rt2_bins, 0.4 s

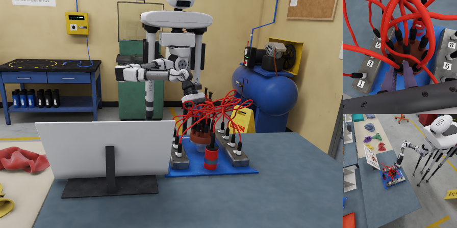R 726 42 157, 53 30 -80, 51 -86 1, 16. Base. Camera 1907 -282 605, -93 14 -33, 14 99 4

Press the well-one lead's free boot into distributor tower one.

0 129 128 121 128 128 128 255 128 128 128
